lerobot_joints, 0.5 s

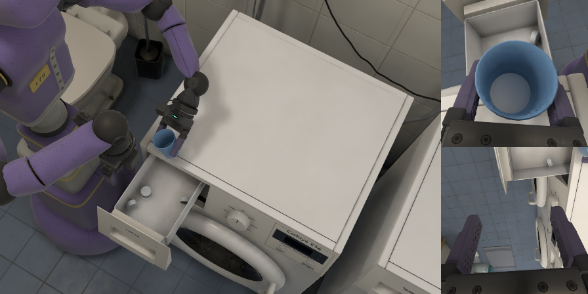R joints 109 37 -89 98 -76 98 -118, 362 -105 280, 0 0 -100, 0 100 0, 68. L joints 51 44 -75 80 127 -50 70, 360 56 60, -1 -85 -53, -93 20 -30, 55. Torso joints 433. Camera 701 -406 1352, -15 38 -91, 87 49 6
{"right_j1.pos": 108.9, "right_j2.pos": 37.1, "right_j3.pos": -89.1, "right_j4.pos": 97.8, "right_j5.pos": -76.0, "right_j6.pos": 98.5, "right_j7.pos": -118.1, "right_grip.pos": 100, "left_j1.pos": 51.1, "left_j2.pos": 43.7, "left_j3.pos": -74.6, "left_j4.pos": 79.5, "left_j5.pos": 126.6, "left_j6.pos": -49.8, "left_j7.pos": 69.8, "left_grip.pos": 81, "t1.pos": 432.5}

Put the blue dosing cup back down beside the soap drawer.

{"right_j1.pos": 108.9, "right_j2.pos": 37.0, "right_j3.pos": -89.2, "right_j4.pos": 97.7, "right_j5.pos": -76.1, "right_j6.pos": 98.5, "right_j7.pos": -118.1, "right_grip.pos": 100, "left_j1.pos": 50.7, "left_j2.pos": 40.9, "left_j3.pos": -74.4, "left_j4.pos": 58.4, "left_j5.pos": 134.3, "left_j6.pos": -75.8, "left_j7.pos": 65.5, "left_grip.pos": 70, "t1.pos": 432.5}
